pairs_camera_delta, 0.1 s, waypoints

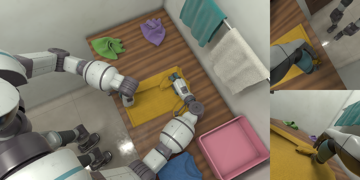R 231 -49 1195, -20 -29 94, -26 -91 -33, 26, tips 21 35 153, 29 83 154, 6 80 154. L -78 23 1170, -31 -31 90, -35 -84 -42, 26, tips 21 -34 153, 30 -82 154, 6 -79 154. Base. Camera 1148, 0 -33 -94

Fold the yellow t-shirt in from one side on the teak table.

R: position x=+15 y=+31 z=-9 grip=-1 thumb thumb_x=+0 thumb_y=+0 thumb_z=+0 index index_x=+0 index_y=-2 index_z=+1 middle middle_x=+0 middle_y=+2 middle_z=+0 | L: position x=+13 y=+27 z=-7 rotation rx=+0.0 ry=-0.1 rz=+0.0 grip=+1 thumb thumb_x=+0 thumb_y=-2 thumb_z=+0 index index_x=+0 index_y=+2 index_z=+0 middle middle_x=-1 middle_y=-5 middle_z=+2 | base forward=+0 left=+0 turn_left=+0.0
